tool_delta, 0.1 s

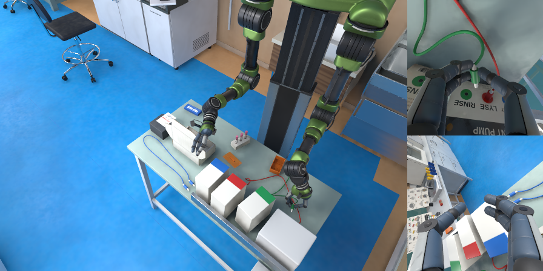R -33 1053 779, -40 63 -67, -26 62 74, 30, tips 0 -24 145, 12 24 147, -12 23 147. L 441 1273 614, -11 99 -12, 83 2 -56, 7, tips 0 13 143, 12 -11 145, -12 -12 146. Base. Camera 2206, 0 77 64, 100 0 0

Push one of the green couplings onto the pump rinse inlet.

R500500500500500500501t500500500i500500500m500500500 L483498512501508523493t500477488i500518492m500519491 B500500500
